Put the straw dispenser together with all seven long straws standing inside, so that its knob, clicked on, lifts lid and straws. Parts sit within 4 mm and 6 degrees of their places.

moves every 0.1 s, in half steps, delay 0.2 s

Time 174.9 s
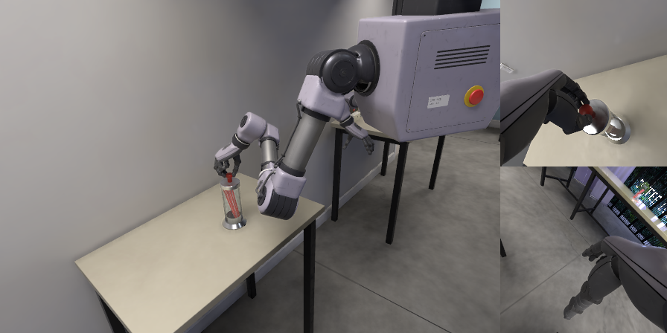C527 R618660592498600506592504462096t515488623i526605624m505606625r484606622l460602603e630583530 L472638508500600500597500477018t514470623i522438625m505437624r488457556l472460551e510617426

L497486500
hold
hold
hold
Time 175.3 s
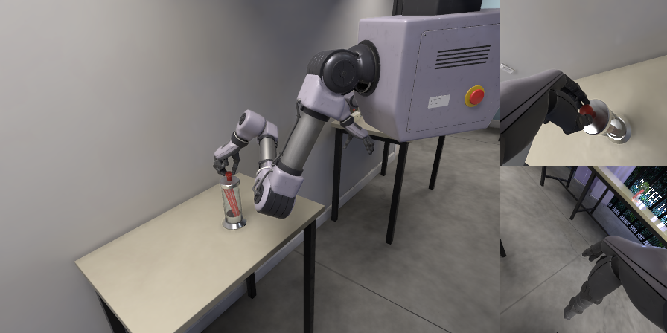C527 R618660592498600506592504462096t515488623i526605624m505606625r484606622l460602603e630583530 L472636508500600500597500477018t513470623i522438625m505437625r488457556l472460551e509616426

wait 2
L500506500
L500512500t505469488i499516495m500515494
L500510500t501489497i500505498m500505498
L500504500t500501500i500500499m500500499
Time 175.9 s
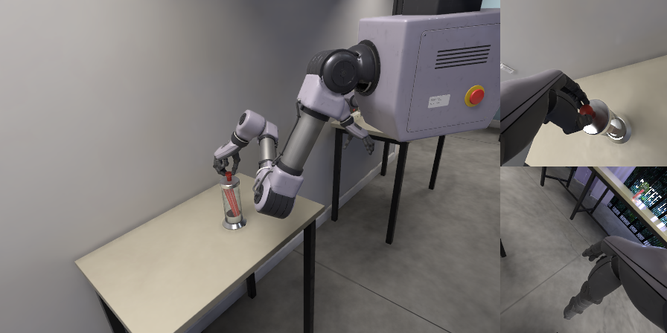C527 R618660592498600506592504462096t515488623i526605624m505606625r484606622l460602603e630583530 L472637508500600500597500477018t514470623i522438625m505437625r488457556l472460551e509616426

L500502500i500499500m500499500
hold
Lt500500499i500499500m500499500
Lt500502500i500498500m500497500
